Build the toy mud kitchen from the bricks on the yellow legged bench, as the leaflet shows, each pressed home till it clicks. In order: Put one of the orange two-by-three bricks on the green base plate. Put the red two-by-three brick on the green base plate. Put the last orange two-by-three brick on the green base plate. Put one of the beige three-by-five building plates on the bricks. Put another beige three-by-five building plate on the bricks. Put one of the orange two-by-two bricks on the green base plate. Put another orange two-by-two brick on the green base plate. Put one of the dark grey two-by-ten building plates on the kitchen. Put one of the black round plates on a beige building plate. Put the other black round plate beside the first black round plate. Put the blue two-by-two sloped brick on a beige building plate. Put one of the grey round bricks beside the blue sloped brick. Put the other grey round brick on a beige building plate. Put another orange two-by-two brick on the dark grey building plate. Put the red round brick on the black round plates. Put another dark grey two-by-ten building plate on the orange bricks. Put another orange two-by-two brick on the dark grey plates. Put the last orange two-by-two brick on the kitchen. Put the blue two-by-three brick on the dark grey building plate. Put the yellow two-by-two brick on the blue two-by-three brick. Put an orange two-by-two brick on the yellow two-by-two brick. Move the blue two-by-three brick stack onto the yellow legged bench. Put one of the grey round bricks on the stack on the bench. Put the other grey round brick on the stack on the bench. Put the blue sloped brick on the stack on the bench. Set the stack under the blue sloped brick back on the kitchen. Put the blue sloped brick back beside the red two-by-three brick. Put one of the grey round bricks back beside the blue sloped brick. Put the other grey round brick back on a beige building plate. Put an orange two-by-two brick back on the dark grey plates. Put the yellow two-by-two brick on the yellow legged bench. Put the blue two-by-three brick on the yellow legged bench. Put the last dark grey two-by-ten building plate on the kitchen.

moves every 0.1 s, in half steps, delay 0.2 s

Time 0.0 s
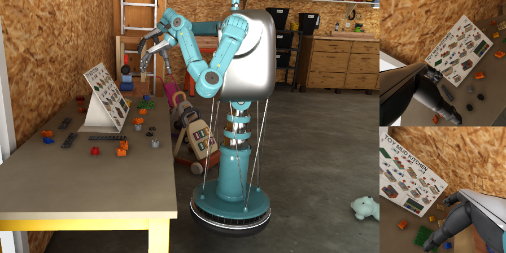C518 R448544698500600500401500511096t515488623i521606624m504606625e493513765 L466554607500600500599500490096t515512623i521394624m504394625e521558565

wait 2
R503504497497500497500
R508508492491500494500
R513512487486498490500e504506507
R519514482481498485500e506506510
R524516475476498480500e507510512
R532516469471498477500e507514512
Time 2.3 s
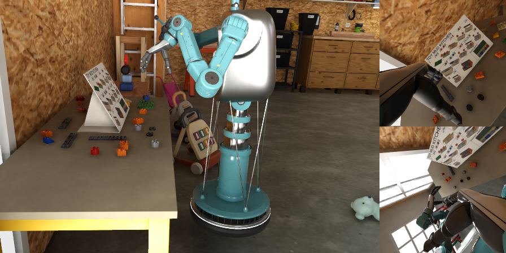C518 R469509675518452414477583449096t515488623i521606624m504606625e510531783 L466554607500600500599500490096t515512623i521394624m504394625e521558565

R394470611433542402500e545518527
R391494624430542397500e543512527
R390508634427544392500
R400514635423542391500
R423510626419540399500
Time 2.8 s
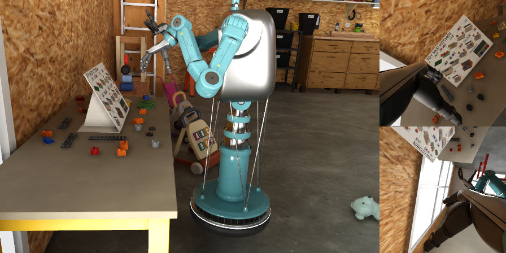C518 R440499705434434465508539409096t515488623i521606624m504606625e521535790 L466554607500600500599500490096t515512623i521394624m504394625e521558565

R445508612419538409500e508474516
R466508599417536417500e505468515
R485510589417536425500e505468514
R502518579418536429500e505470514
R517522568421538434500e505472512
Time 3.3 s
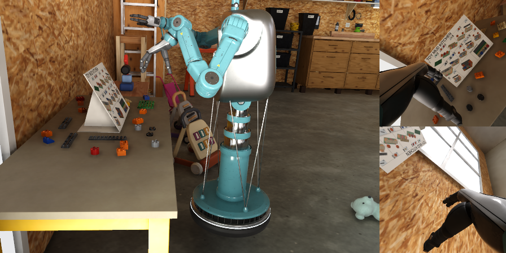C518 R422504737402508520479468408096t515488623i521606624m504606625e526529795 L466554607500600500599500490096t515512623i521394624m504394625e521558565

R528526556426538439500e506474510
R538526548433540443500e506476510
R543532543441540447500e508480510
R546538540450540451500
R549542536460538453500
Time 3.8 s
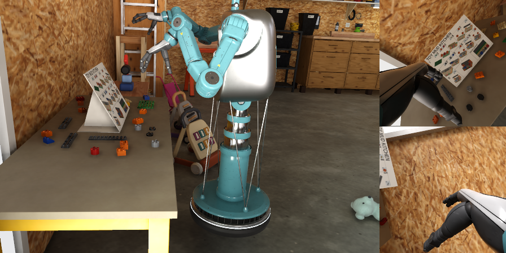C518 R430514753434572521428446457096t515488623i521606624m504606625e528522799 L466554607500600500599500490096t515512623i521394624m504394625e521557565

R549546534467536455500
R550544532473532457500
R549544528479528460500
R545538525484526465500
R540532522488522471500
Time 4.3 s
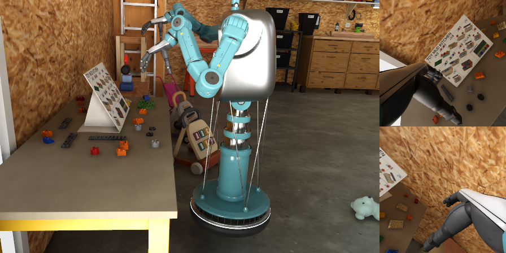C518 R445526762474596507403474499096t515488623i521606624m504606625e530520801 L466554607500600500599500490096t515512623i521394624m504394625e521558565

R533526516491518475500
R528520513494514480500
R520514509497510485500
R513508505498506491500
hold
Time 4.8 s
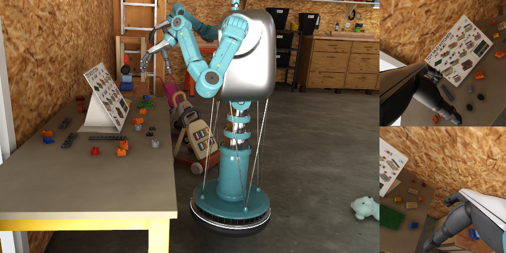C518 R455534766497600500402497518096t515488623i521606624m504606625e532519802 L466554607500600500599500490096t515512623i521394624m504394625e521558565

hold
hold
L482496498500498500500e490484489
L462490495e479466477
L438482492500496500500e466444469
L420478489500492500500e458430468
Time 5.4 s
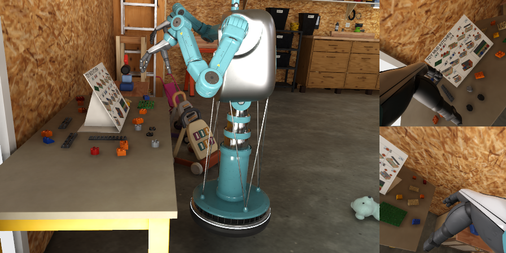C518 R456534767500600500402500519096t515488623i521606624m504606625e533519802 L465553606500600500600500490096t515512623i521394624m504394625e521556564

L413474488501492502500e456430477
L415476486501492502500e455454498
L433480488500494502500
L452486493500496502500
L476492498
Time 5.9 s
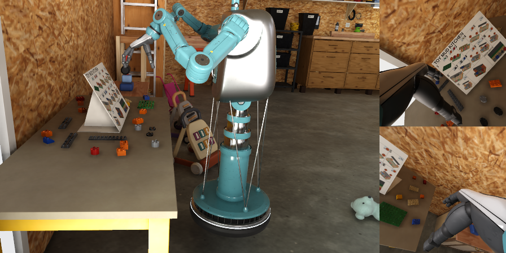C518 R456534767500600500402500519096t515488623i521606624m504606625e532519802 L445548603501600500600499496096t515512623i521394624m504394625e510541559

L492498500
hold
hold
B500500501
B500500508
B501500522
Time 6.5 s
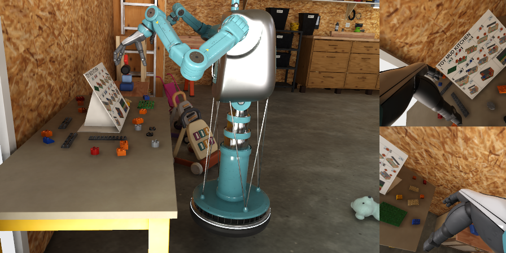C518 R456534767500600500402500519096t515488623i521606624m504606625e532519802 L439546603500600500600500498096t515512623i521394624m504394625e506540561

B501500538
B502499551
B502499561
B502499567
B502499570
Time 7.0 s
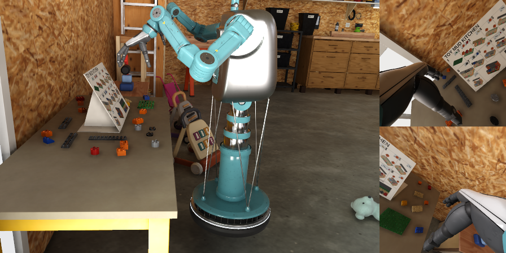C518 R446534754500600500400500509096t515488623i521606624m504606625e519519797 L446546589500600500600500508096t515512623i521394624m504394625e517540555

B502500569
B502500563
B501499554
B501499542
B501500527
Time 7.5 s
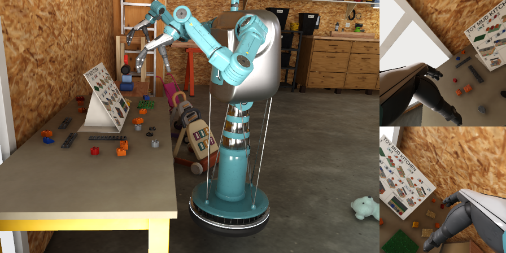C518 R428534720500600500401500483096t515488623i521606624m504606625e487519780 L470546560500600500594500533096t515512623i521394624m504394625e547540545

B501500512
hold
hold
hold
hold
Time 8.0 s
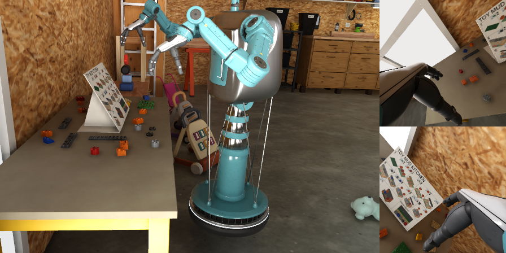C518 R424534707500600500403500474096t515488623i521606624m504606625e477519772 L480546552500600500591500542096t515512623i521394624m504394625e558540544

hold
hold
R507518501t500502501i500498501m500498500
R514540501t500507501i500493501m500492500
R522566502500502500500t500511501i500489501m500488500
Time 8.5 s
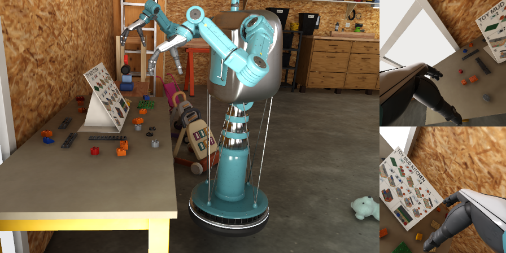C518 R424534707500600500403500475096t515488623i521606624m504606625e478519772 L480546552500600500591500542096t515512623i521394624m504394625e558540544

R527584501500506500500t500513500i500487500m500488500
R532596502500514500500t500512500i500489500m500488500
R533600504500520500500t500512500i500489500m500488500
R533602504500522500500t500512500i500488500m500488500
R534600499500522500500t500506500i500495500m500495500
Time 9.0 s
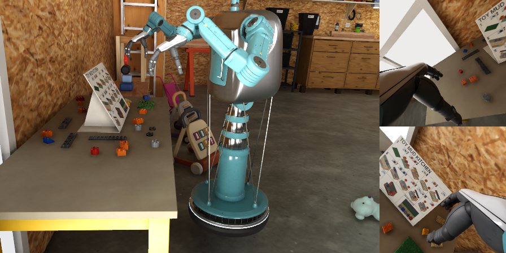C518 R430552708500600500402500479073t515503624i521590625m504592625e484523777 L480546552500600500591500542096t515512623i521394624m504394625e558540544

R535600492500522500500t500504500i500495500m500495500
R536596481500524500500t500499500i500499500m500499500
R538590466500524500500t500506500i500495500m500497500
R539580449500522500500t500501500i500499500e489572444
R538566431500522500500t500505500i500496500m500498500e482576424
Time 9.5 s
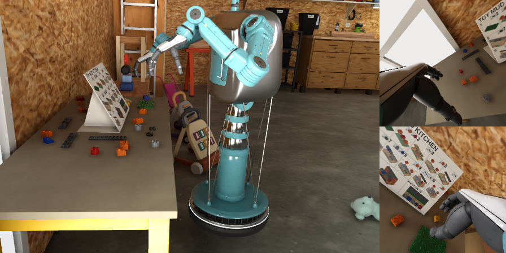C518 R439579706500600500400500500052t515513624i521579626m504580625e488534776 L480546552500600500591500542096t515512623i521394624m504394625e558540544

R537548417500524500500t499500500i500501500
R533530406501524498500
R528516402501522498500t500499500
R524508411500518500500
R520502421500516500500e487522405
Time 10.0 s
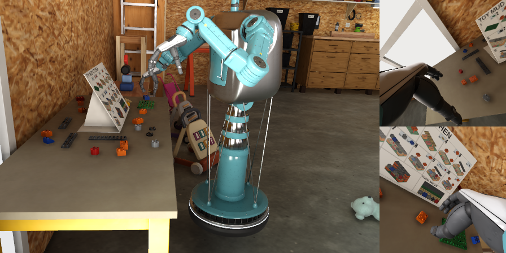C518 R449594688500600500402500522047t515516624i521578626m504578625e484554755 L480546552500600499591500542096t515512623i521394624m504394625e558540544

R519500423500516500500e450470413
R518502411500518500500e420426402
R511502404500522500500e431420385
R502504399500524500500e464438376
R490506404500524500500e488450382
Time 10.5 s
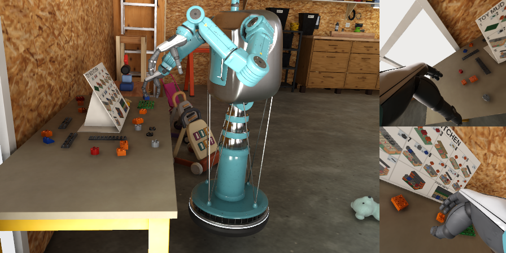C518 R454595664500600500407500537048t515516624i521578626m504578625e474552728 L480546552500600499591500542096t515512623i521394624m504394625e558540544

R460516426500522500500e499462406
R434528449498520499500e507480434
R429550473498512499500e514500460
R444564490e517514475
R469562500499500502500e516520487
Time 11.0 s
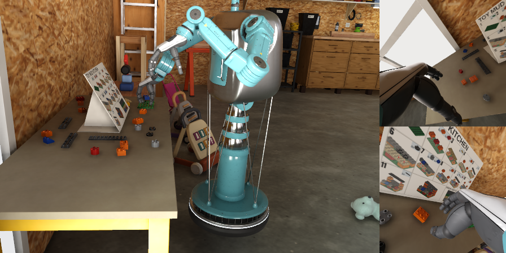C518 R447599643500600501417500556048t515515624i521578626m504578625e470540700 L480546552500600499591500542096t515512623i521394624m504394625e558540544

R489548501
R497526503
R500510503
R500502500
hold
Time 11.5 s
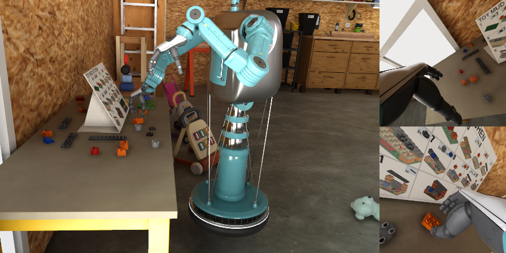C518 R440612642500600500418500558048t515515624i521578626m504578625e473544696 L480546552500600500591500542096t515512623i521394624m504394625e558540544

hold
R502512501
R502524501
R502532501
R500536500t500503500i500497500m500497500
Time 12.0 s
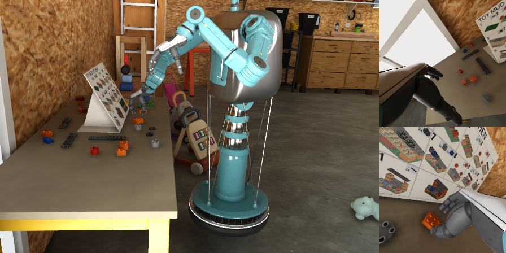C518 R440614642500600500418500558048t515515624i521578626m504578625e474544696 L480546552500600500591500542096t515512623i521394624m504394625e558540544

R500532500t500508500i500491500m500491500
R500522500t500512500i500488500m500488500
Rt500511500i500487500m500488500
Rt500510500i500494500m500495500
R500500500t500503499i500497499m500499499
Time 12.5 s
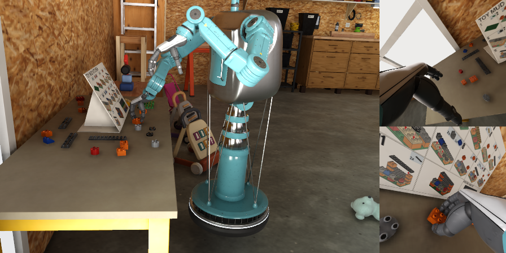C518 R440621642500600500418500558030t515524624i521569626m504569626e477548694 L480546552500600500591500542096t515512623i521394624m504394625e558540544

Rt501513496i500492497m500497498
Rt502521493i499486495m500493497
R500498500t502523493i499485495
R500488500t502523493i499484495m500491497
R500474500
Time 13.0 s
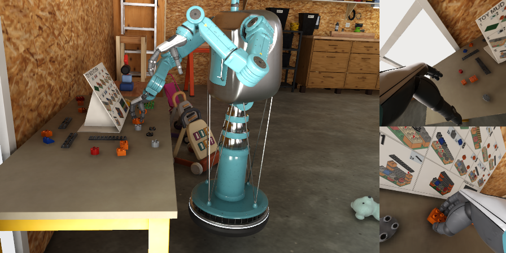C518 R440621642500600500418500558026t515526624i521567625m504567625e477548694 L480546552500600500591500542096t515512623i521394624m504394625e558540544

R500458500
R500448500e480476512
R499454502e481476510
R500468500
R500484500
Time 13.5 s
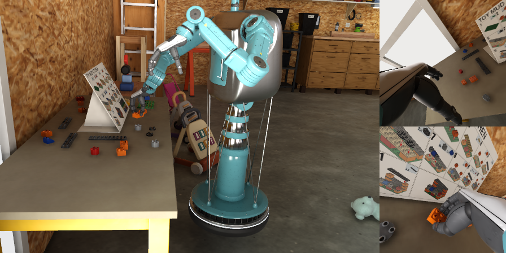C518 R440612642499600500418500558026t515525624i521566625m504567625e474545696 L480546552500600500591500542096t515512623i521394624m504394625e558540544

hold
hold
R500500500
R500498503
R498494519500506500500
R496490540500510500500
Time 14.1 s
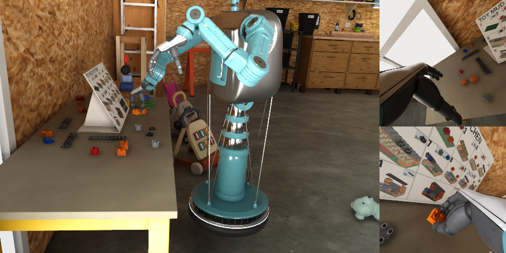C518 R440609642500600500418500558026t515525624i521566625m504567625e472543697 L480546552500600500591500542096t515512623i521394624m504394625e558540544

R496490569498516499500
R492492592498522499500
R491496606501524498500e483500584
R490498608501524498500e487496585
R491500609501526498500e495498586
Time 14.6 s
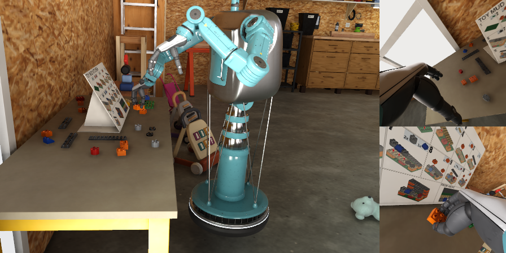C518 R439606658500600499427501568026t515525624i521566625m504567625e469544709 L480546552500600500591500542096t515512623i521394624m504394625e558540544

R491500609501526498500e500498585
R491500609501526498500e503496585
R491500609500526500500e507492583
R491500609500526500500
R491500609501524498500
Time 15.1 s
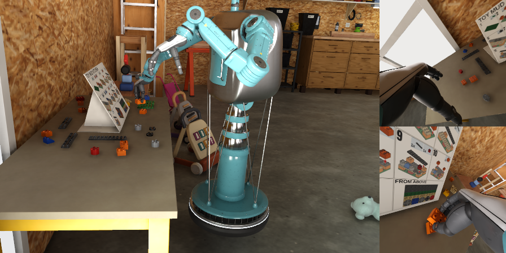C518 R436606687500600499445501583026t515525624i521566625m504567625e468543732 L480546552500600500591500542096t515512623i521394624m504394625e558540544

R491502609501524498500
R491502609500526500500
R491500609500526500500e521476569
R491502609501524498500e522472565
R491504609503524500500e525474559
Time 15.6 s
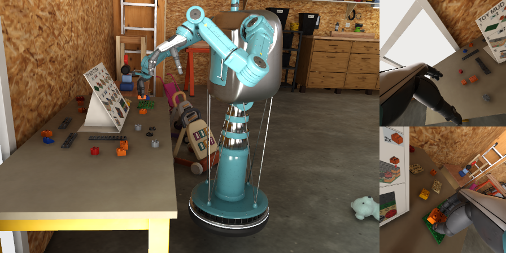C518 R434606716500600499465501594026t515525624i521566625m504567625e473540753 L480546552500600500591500542096t515512623i521394624m504394625e558540544

R491510609502526501500
R492520602500526500500
R493532587500522500500
R494536555500514500500
R498532522500506500500
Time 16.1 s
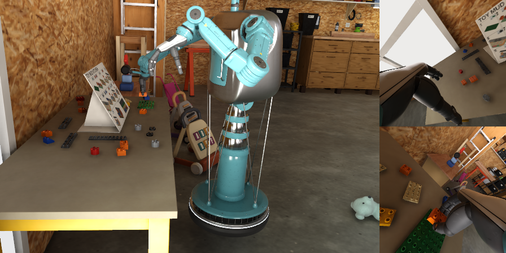C518 R432610744501600499488501599026t515525624i521566625m504567625e479534768 L480546552500600500591500542096t515512623i521394624m504394625e558540544

R501522506500502500500
R502512501
R500506500
R498504499
hold
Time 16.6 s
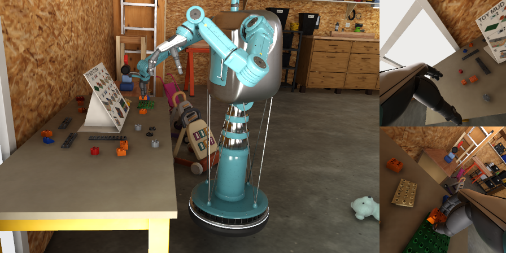C518 R432616749501600499492501600026t515525624i521566625m504567625e481536769 L480546552500600500591500542096t515512623i521394624m504394625e558540544

R500500500
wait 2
R500508500
R501514498
R501512498
hold
